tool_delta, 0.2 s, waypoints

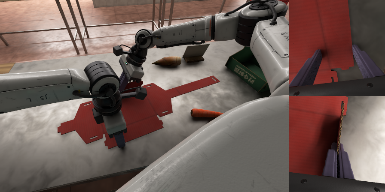R -122 445 410, -49 85 -18, -38 -3 92, 2. L -93 451 224, -2 100 4, 39 4 -92, 73. Base. Head -35 49. Camera 465, 0 75 66, 100 0 0

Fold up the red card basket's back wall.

R493493511504500501498 L500487493503501499497 B500500500
